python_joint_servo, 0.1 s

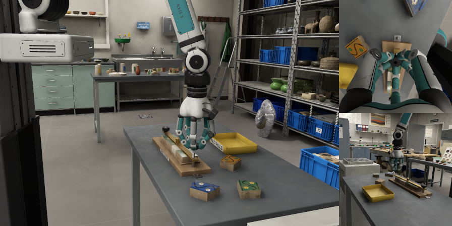R joints 14 51 108 0 20 -160, 527 -112 93, 0 0 -100, -83 55 0, 23, tips 0 -19 146, 18 -6 146, 12 16 146, -11 16 145, -19 -6 146. Torso joints 852. Base. Camera 406 -988 397, 4 97 -23, 100 -4 2
arm.servo_j([0.238, 0.890, 1.892, 0.008, 0.354, -2.801])
arm.gripper.move(0.023)
arm.move_thumb(0.000, -0.019, 0.146)
arm.move_index(0.018, -0.006, 0.146)
arm.move_middle(0.012, 0.016, 0.146)
arm.move_ring(-0.011, 0.016, 0.145)
arm.move_little(-0.019, -0.006, 0.146)
torso.move(0.852)
base.move(0.000, 0.000, 0.000)

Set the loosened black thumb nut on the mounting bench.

arm.servo_j([0.263, 0.894, 1.817, 0.002, 0.425, -2.427])
arm.gripper.move(0.008)
arm.move_thumb(0.000, -0.009, 0.140)
arm.move_index(0.002, -0.002, 0.137)
arm.move_middle(0.002, 0.002, 0.137)
arm.move_ring(-0.002, 0.004, 0.138)
arm.move_little(-0.004, 0.001, 0.137)
